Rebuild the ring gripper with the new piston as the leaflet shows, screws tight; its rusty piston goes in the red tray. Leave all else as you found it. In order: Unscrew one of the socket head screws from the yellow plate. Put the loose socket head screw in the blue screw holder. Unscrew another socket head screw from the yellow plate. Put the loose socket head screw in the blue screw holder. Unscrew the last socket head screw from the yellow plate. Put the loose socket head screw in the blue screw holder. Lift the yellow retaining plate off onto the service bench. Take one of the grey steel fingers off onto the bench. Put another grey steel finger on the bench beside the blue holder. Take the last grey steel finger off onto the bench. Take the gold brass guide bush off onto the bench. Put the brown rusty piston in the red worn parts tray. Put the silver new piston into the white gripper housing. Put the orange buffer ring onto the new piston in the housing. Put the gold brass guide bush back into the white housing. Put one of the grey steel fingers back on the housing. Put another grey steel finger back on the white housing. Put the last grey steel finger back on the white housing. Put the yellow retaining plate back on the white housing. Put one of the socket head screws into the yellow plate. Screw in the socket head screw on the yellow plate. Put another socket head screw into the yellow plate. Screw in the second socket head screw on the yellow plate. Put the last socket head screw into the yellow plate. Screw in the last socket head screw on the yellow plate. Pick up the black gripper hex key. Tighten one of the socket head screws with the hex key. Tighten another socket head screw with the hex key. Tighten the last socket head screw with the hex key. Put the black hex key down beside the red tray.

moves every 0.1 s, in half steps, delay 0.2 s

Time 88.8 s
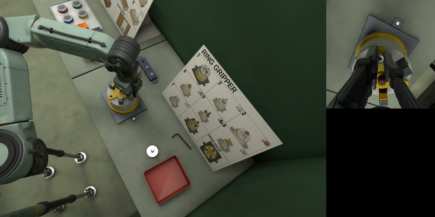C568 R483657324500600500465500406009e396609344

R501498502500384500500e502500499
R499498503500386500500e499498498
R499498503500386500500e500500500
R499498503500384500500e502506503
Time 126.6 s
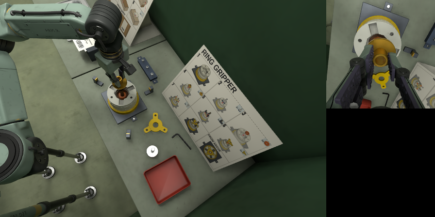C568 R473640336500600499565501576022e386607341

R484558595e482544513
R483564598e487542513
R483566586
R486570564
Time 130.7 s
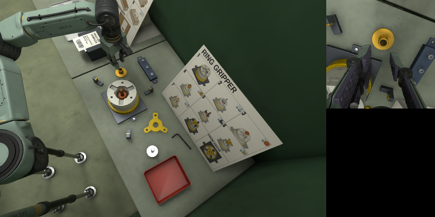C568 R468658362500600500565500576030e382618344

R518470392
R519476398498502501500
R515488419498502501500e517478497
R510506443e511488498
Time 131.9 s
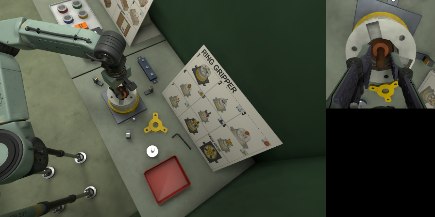C568 R473659330500600500567500574030e386615344

R500500500500500500471
hold
hold
hold
hold
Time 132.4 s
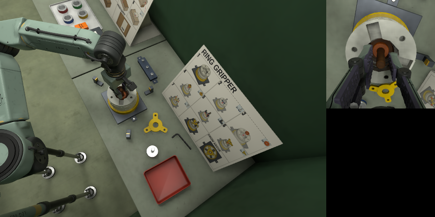C568 R473659330500600500567500574019e386615344

hold
hold
hold
R500492500
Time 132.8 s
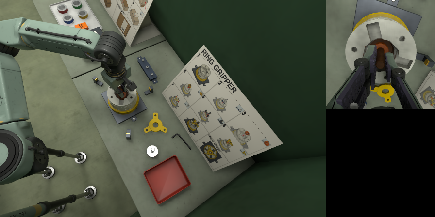C568 R473659330500600500567500574013e386615344

R500468500
R502442499
R501422497
R505420492
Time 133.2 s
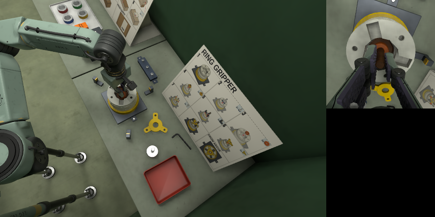C568 R473655330500600500567500574012e386612343

R514432476500506500500e525460488
R526456454500514500500
R540484430502520499500
R551504410500526500500
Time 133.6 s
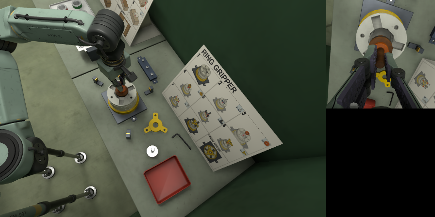C568 R476640326500600500570500572012e392605341

R557512399500530500500
R559514396500530500500e589482494
R561514395500530500500e592480487
R560514397499530498500
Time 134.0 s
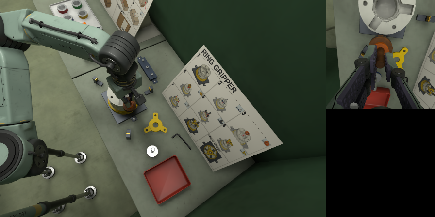C568 R487641307500600500582500557012e409601341

R559514396499530498500e612514490
R559514396499530498500e620522483
R561514395497530499500e613510468
R559512396497530499500e604498455
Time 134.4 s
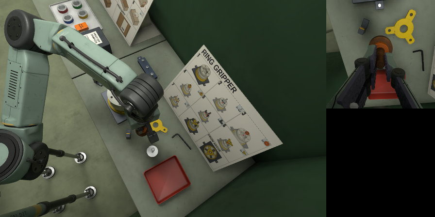C568 R499644284500600501593500537012e433602337

R560512397499528498500e599496447
R557516404501528497500e594510447
R545524423499526498500e587536458
R533534441499520498500e567544472
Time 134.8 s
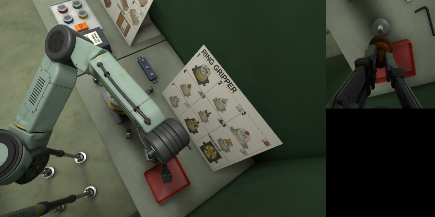C568 R512648261499600500599500516012e455602326

R523542464499510498500e541532483
R514544480e521522492
R507542491e510518501
R501534497e505516504
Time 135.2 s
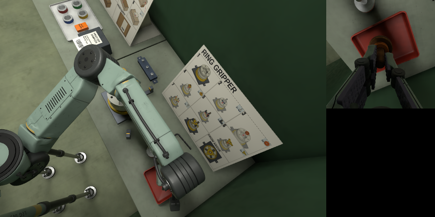C568 R519656250500600500600500504012e466609321

R500518500e502508503
Re501504502
hold
hold
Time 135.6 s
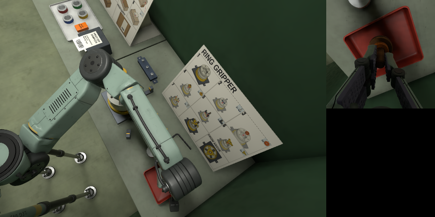C568 R519662249500600500600500504012e466612322

hold
R497500499
R497504499
R500508500
R500510500
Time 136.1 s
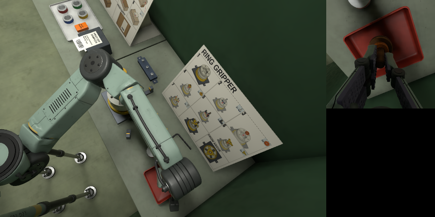C568 R519662249500600500600500504012e466612322

R500510500
R500508500
R500508500
R500508500
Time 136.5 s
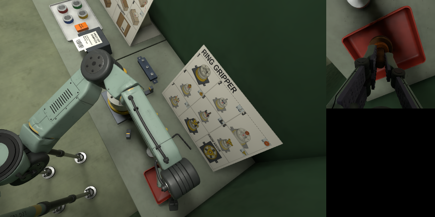C568 R519665249500600500600500504012e467613322

R500510500
R500510500
R500508500
R500508500
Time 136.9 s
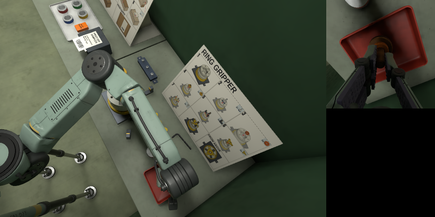C568 R519668249500600500600500504012e467615323

R500510500e500500500
R498510501
R498508501
R500508500
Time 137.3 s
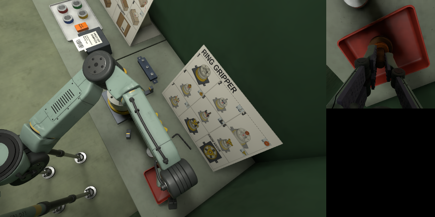C568 R519670249500600500600500504012e467615323

R500508500
R500498500
hold
hold
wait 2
